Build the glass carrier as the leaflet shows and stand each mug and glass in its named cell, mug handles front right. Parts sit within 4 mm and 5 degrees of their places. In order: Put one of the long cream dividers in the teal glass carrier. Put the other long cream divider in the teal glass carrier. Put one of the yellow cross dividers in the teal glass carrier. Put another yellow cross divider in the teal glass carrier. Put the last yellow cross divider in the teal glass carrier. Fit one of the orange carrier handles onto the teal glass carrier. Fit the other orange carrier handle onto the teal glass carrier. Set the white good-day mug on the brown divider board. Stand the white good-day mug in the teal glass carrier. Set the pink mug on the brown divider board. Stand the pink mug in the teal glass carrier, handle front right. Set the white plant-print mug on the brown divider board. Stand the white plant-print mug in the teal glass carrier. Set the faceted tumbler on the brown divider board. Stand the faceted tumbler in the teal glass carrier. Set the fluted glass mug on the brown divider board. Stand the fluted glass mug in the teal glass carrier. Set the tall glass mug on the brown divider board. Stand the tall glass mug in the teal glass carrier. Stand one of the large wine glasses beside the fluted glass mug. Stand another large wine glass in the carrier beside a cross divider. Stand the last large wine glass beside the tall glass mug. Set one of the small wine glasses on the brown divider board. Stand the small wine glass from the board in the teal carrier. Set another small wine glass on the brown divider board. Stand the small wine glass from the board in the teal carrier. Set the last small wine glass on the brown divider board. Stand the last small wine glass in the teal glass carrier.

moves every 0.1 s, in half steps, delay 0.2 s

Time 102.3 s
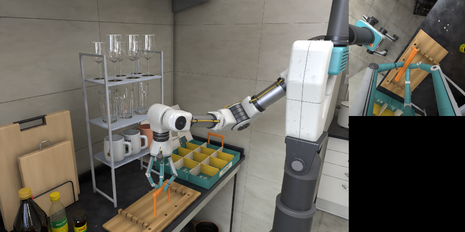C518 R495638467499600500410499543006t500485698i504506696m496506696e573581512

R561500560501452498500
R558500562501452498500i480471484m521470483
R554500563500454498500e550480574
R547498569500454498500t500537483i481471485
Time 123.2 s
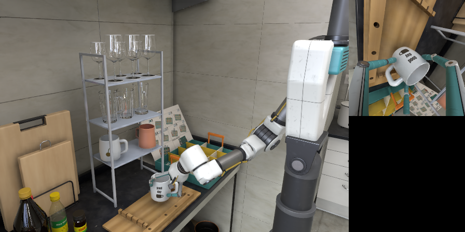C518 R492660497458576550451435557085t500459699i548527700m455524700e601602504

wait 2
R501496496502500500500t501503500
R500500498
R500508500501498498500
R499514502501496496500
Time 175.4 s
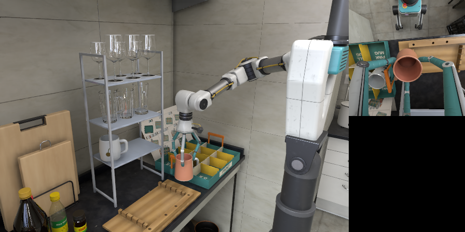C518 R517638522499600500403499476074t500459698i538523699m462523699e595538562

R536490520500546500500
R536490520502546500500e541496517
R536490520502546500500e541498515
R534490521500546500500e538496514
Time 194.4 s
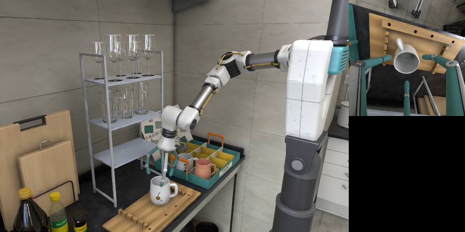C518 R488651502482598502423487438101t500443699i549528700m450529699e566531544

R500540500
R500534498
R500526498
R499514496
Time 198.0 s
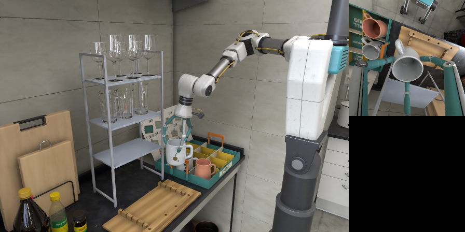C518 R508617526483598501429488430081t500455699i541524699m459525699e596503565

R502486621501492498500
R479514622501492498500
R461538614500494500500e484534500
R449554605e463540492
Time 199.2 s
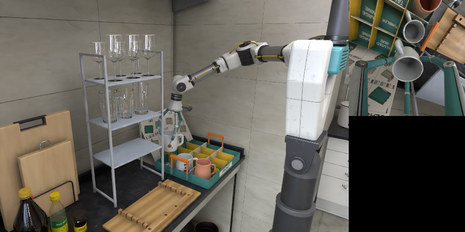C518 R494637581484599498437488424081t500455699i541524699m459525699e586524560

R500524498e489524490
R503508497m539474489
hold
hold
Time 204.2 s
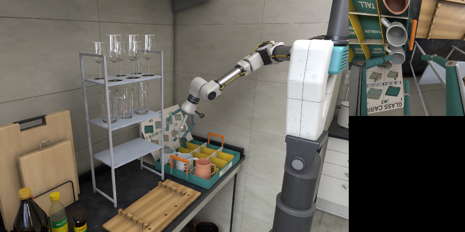C518 R505623565456590507418464456096t500446700i547527700m453527700e619520572

R512420429494536526500
R503416427496536526500
R495414425496536526500
R488410423496536528500e491516498
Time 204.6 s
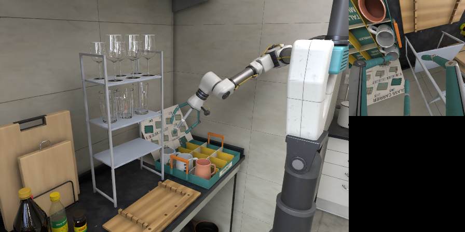C518 R507609554445582515417449476096t500446700i547527700m453527700e629524573

R481408420496536528500e466510496
R479406419496538526500e447510494
R476406417496538526500e432510491
R476406417496536526500e416504485
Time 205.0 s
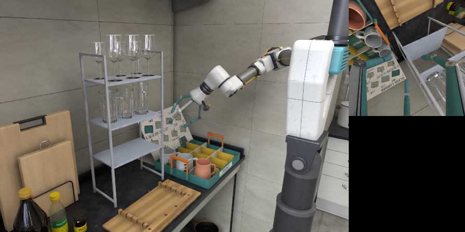C518 R504592541438573527423436496096t500446700i547527700m453527700e623526572

R476406417496536526500
R474404418496536526500
R476406417496538526500e382486462
R474406418496538526500e375478451
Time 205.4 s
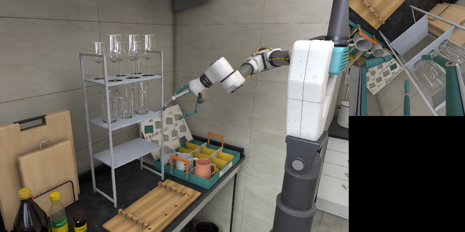C518 R499573526434563540437424516096t500446700i547527700m453527700e605527568

R469406419496538526500e370474438
R460416425496536526500e377480430
R433444450497530521500
R409476478499522515500
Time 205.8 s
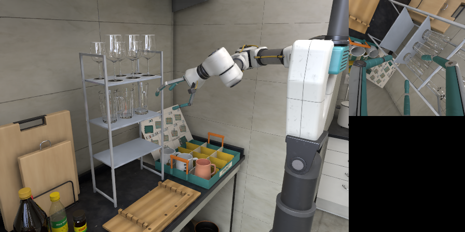C518 R494559515435556552453417530096t500446700i547527700m453527700e582523558

R399506507500514508500
R407524522e479508482
R431526522e492508492
R455520517e500500500
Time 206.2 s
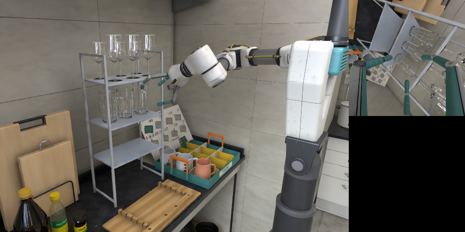C518 R478557515438552559462415535096t500446700i547527700m453527700e571524549

R477510506e502504501
hold
hold
hold
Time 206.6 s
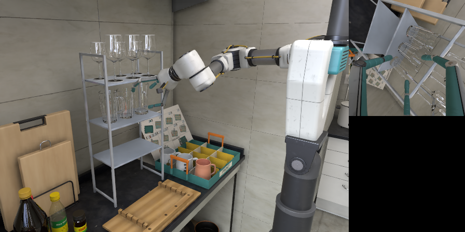C518 R472560517437552558462414535096t500446700i547527700m453527700e570524548

R501498498
hold
hold
hold
R499500496
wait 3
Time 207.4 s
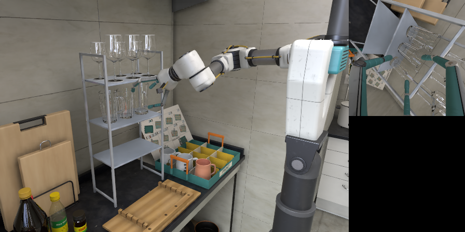C518 R471560517437552558462414535096t500446700i547527700m453527700e570524549

R489504505
R474512512500498500500
R460520522
R453522528500496502500e502506501
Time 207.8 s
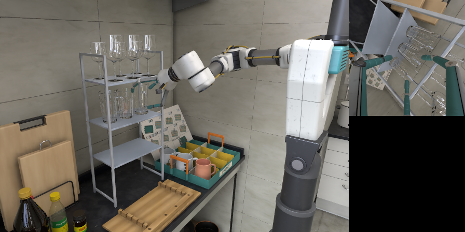C518 R469562519437552558462414535096t500446700i547527700m453527700e570525548

R449524528500496502500e502506501
R451522528e502504501
R458520522500496500500e502506501
R467516518e502504501
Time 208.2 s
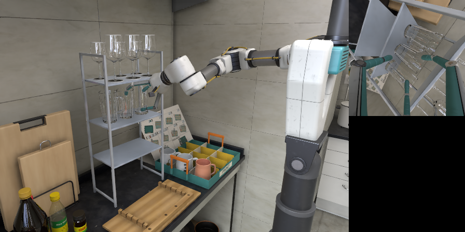C518 R461566524436551557462414534096t500446700i547527700m453527700e570526548

R474512512
R480508509
R481508508
R481508508
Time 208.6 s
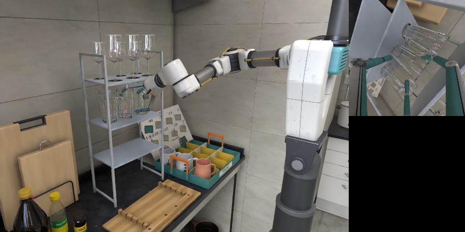C518 R455569527435552556461414534096t500446700i547527700m453527700e569526547

R480508509
R480508509
R481508508
R483508508
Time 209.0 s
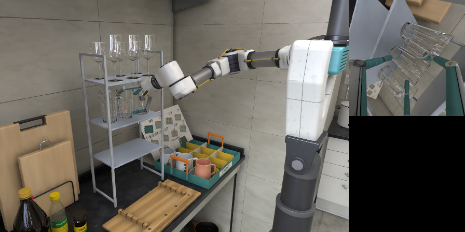C518 R451571529435551556461414534095t500446700i547527700m453527700e568528546

hold
R494502499m499500500
hold
hold
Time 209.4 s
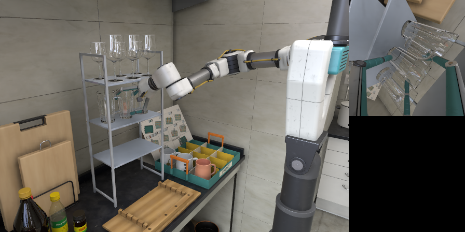C518 R450572531435551556461414534096t500446700i547527700m453527700e568528546

Rm499501500
Rt500503500i498498500m502499500
Rt500505500i496497500m504498500
hold
Rt500499500i496497500m504498500
Ri496497500m504498500
Ri496497500m504498500
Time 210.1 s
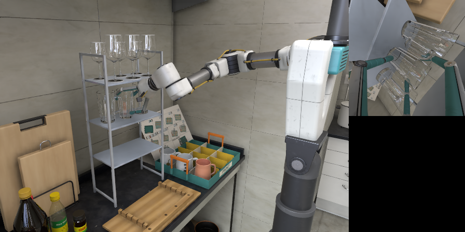C518 R450572531435551556461414534087t500448700i543525700m457525700e568528546

Ri496497500m504498500
Ri496498500m500500499
Rt500507499i492495499m508495499
Rt500517498i479488496m521488496
Rt500527496i467481492m534481492
Rt500526496i463479490m538480490
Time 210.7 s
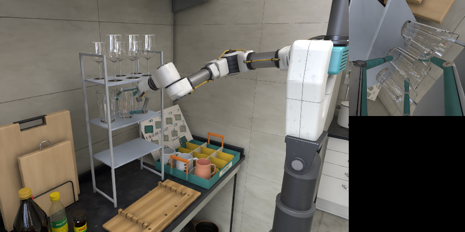C518 R450572531435551556461414534080t500452699i539522699m460522699e568528546

Rt500521497i463481490m538481490
Rt500514498i461482489m541480489
Ri461483489m541481489
Ri460484489m541482489
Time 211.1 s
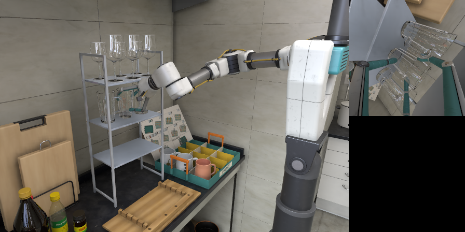C518 R450571530435552556461414534071t500461698i538520699m460521699e568528546

Ri460485489
Rt500513498i459486489m542483489
R501502498m542484489
R511496493i459487488m541485489
R522490487i458487489m541486490e508494508
R535488482t500511499i458488489m541487490e511492512
R545488475t500508499i459490489m542489490e513494513
R554486469t500505500i460492490m542491490e516498515
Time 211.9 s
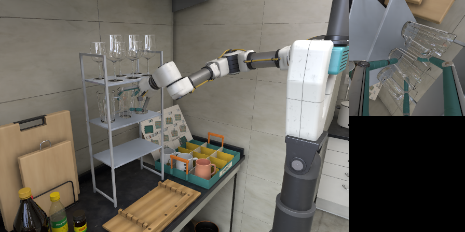C518 R452571529435552556461414534068t500466697i537520699m460520699e569527547

R559484463t500504500e516498515
R568482457t500503500m542492490e515502513
R575484452i459493489e515504513
R582484448t500502499m543493489e512506509
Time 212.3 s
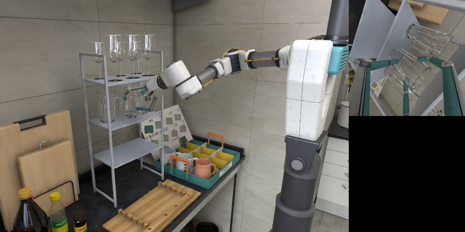C518 R461569524435552556461414534068t500466698i537519699m460520699e572527550

R584486445i459494489e507508504
R583486443t500501500i459495490m544494490e505508503
R579494444e499514496
R566524449500500498500t500500501m544495489e499524494
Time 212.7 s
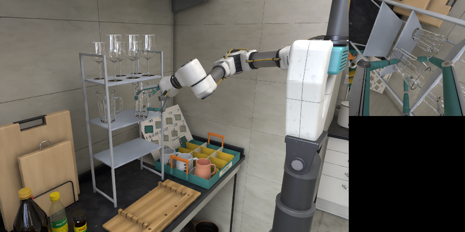C518 R476567516435551556461414534068t500465697i537520699m460520699e573528551

R547562456497498497500e503540493
R529596466495498495500e506550492
R517614475494498493500e511556493
R510622481494496491500e515558494
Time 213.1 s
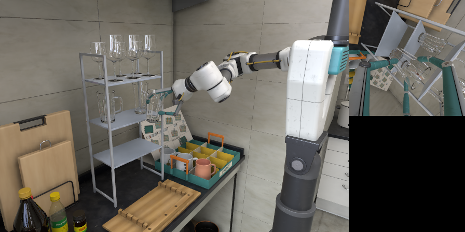C518 R487576507435553554459415535069t500465698i537520699m460520699e573534549

R508626484494496491500e517558494
R508626484494494493500e517556492
R508626484494494493500e516554490
R508626484494494493500e516554488
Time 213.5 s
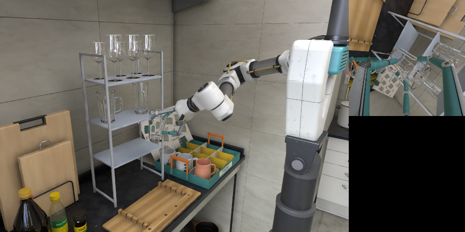C518 R488596505437558551455419537069t500465698i537520699m460520699e575545547

R508626484494496493500e515552486
R510626483494496493500e517552484
R510626481494494491500e516550482
R510626481494494491500e516552480
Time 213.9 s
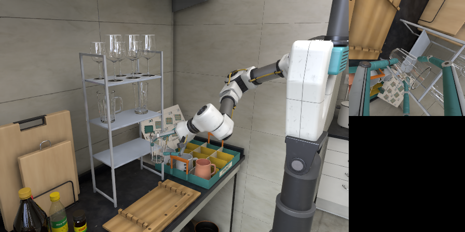C518 R490619502438563548451422538069t500465698i537520699m460521699e577555544

R508624484494494493500e513550478
R505616488495496495500e511548477
R504604491e509542475
R503578495e508532480
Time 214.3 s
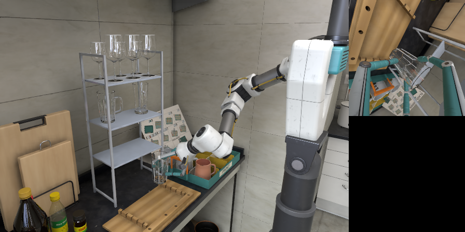C518 R491645499440568543445426540069t500465698i537520699m460521699e579564540

R503552495e505522485
R501524496
hold
hold
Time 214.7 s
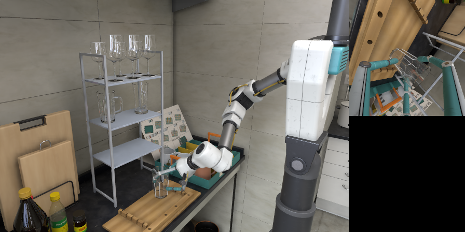C518 R492656499440568542445427540069t500465698i537520699m460521699e580569536

hold
R502508500
R500518500
R502522500500500498500
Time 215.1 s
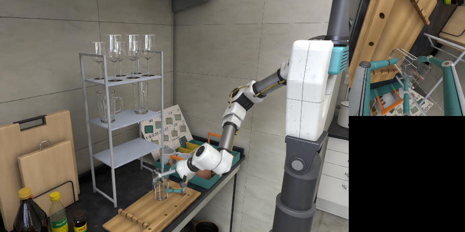C518 R492657499440568542445427540069t500465698i537520699m460521699e580569536

R501518498
R501510498
hold
hold
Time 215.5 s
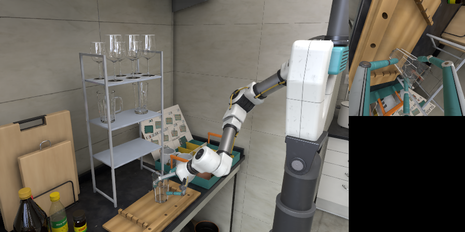C518 R492661499441569542444428540069t500465698i537520699m460521699e581571535

R500500498i472490494m530489494
Ri489499499m512498499
Rt500499500i500501500m500501500
Rt500499500i501502500m499502500
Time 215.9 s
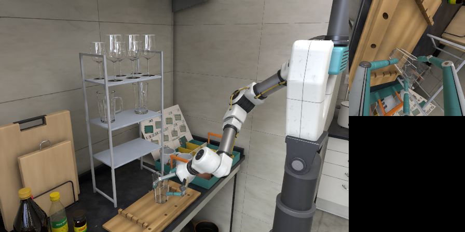C518 R492661499441569542444427540070t500465698i538520699m459520699e581571535

Rt500497500i501501500m499502500
Rt500497500i501501500m499502500
Rt500492500i504503500m496503500
Rt500486501i509507500m491507500
Rt500483501i511508500m490508500
Ri506505500m495505500
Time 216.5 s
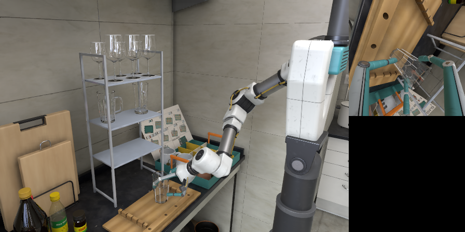C518 R492661499441569542444427540086t500455699i544524699m453525699e581571535

Rm500501500
Rm503499500
R501494496t500499500
R503480495e498488509
R505462495e498480517
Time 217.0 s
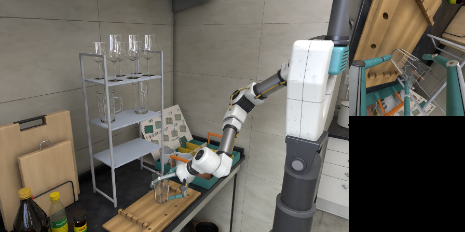C518 R492661499441569542444427540102t500443699i550529699m449529699e581571535

R505444497494502493500e496466526
R501436498488502484500e493454532
R492442502482502475500
R487460505476504469500t500503500i497498500m503498500
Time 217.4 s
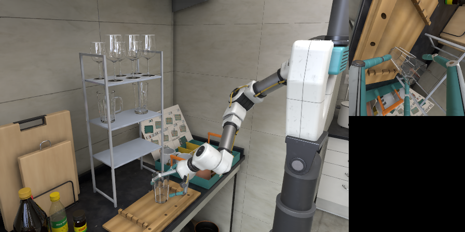C518 R493655499442571541443429542102t500443699i550529699m450529699e580566539

R483472508473504465500t500505500i496497500m504497500
R483476508473504463500t500505500i496497500m504497500
R483474508473504463500t500507500i491495500m509495500e478448513
R483472508471504464500t500501500i498499500m502499500e476446510
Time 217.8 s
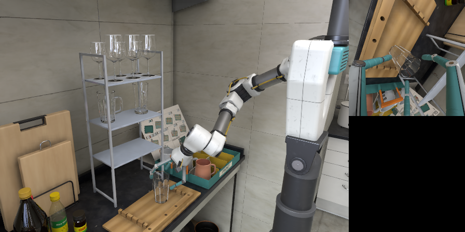C518 R491649500458585531432448552095t500446699i547527699m453527699e578557543

R481470508471506464500
R484470510471506464500i503502500
R484470510473504463500
R486474510473504465500
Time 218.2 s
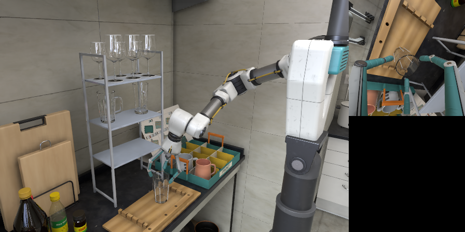C518 R489645501481597514425476562089t500448699i544525699m456525699e573549544

R489486505479502474500
R494500501486502483500
R500506498
R501504498
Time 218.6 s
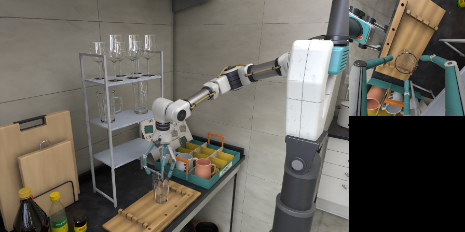C518 R488642502497600502424497564090t500448699i544526699m456525699e569546541

hold
hold
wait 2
R501510498
R501522498
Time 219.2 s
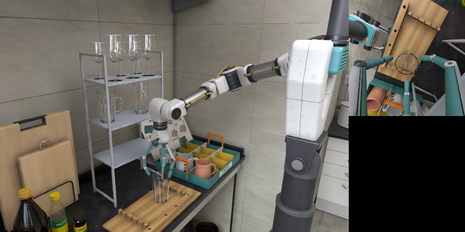C518 R488643502499600500424500565090t500448699i544526699m456525699e569546541

R501536498
R501540498e495514489
R501536498e495514489
R501526498500502500500
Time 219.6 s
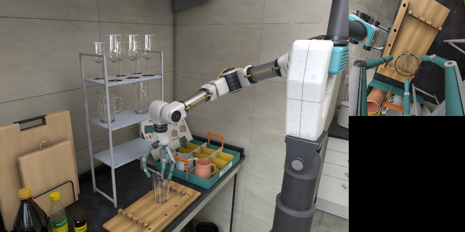C518 R489648502500600500424500565090t500448699i544526699m456525699e569549539

R500514498
hold
hold
Rt500503500i497499500m503499500
